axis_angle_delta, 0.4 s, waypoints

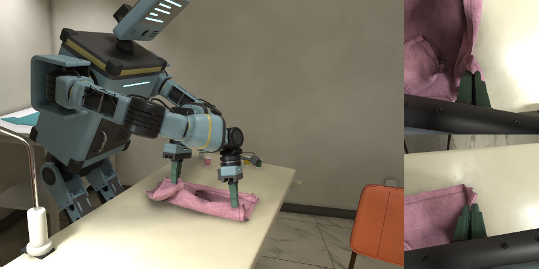R 605 -110 813, 25 -24 -94, 6 -96 26, 2. L 398 -127 855, 4 -23 -97, -9 -97 22, 3. Base. Camera 857 -1044 1303, -36 89 -27, 92 39 5

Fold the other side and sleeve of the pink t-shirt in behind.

right position: -0.5 2.9 -0.3; rotation: -0.88 -0.40 0.25 8.4; gripper: 0.0
left position: 0.6 3.4 -0.6; rotation: -0.99 -0.08 -0.08 7.7; gripper: 0.0
